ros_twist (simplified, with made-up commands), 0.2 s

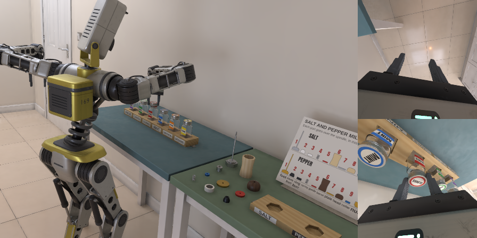R 501 -47 138, 30 17 -94, -50 87 -1, 45. L 214 593 163, 0 0 -100, -74 67 0, 63. Base. Camera -984 -1035 644, 83 45 -32, 50 -86 10

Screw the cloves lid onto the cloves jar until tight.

right_twist: {linear: {x: 0.000, y: 0.002, z: 0.024}, angular: {x: 0.00, y: 0.00, z: 0.00}}
right_gripper: {position: 0.035}
left_twist: {linear: {x: 0.000, y: 0.000, z: 0.000}, angular: {x: 0.00, y: 0.00, z: 0.00}}
left_gripper: {position: 0.063}
cmd_vel: {linear: {x: 0.000, y: 0.000}, angular: {z: 0.00}}
